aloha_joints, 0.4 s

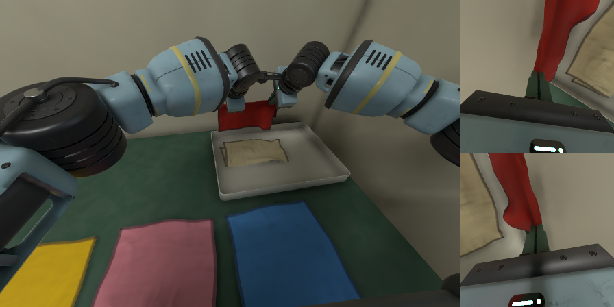R joints 127 35 -88 81 64 -64 -43, 738 -206 178, 67 7 -74, 74 5 67, 2. L joints 131 -7 -95 51 63 -73 -22, 724 -51 175, 66 6 -75, -75 -7 -66, 2. Torso joints 339. Base. Head -5 45. Camera 217 -7 442, 70 -6 -71, -9 -100 0
[2.281, -0.123, -1.656, 0.891, 1.094, -1.276, -0.376, 0.02, 2.215, 0.610, -1.532, 1.408, 1.124, -1.119, -0.755, 0.02, 0.339, 0.000, 0.000, 0.000, -0.089, 0.785]

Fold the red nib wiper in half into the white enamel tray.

[2.281, -0.124, -1.656, 0.889, 1.093, -1.277, -0.376, 0.00, 2.214, 0.608, -1.532, 1.404, 1.121, -1.118, -0.754, 0.00, 0.339, 0.000, 0.000, 0.000, -0.088, 0.785]
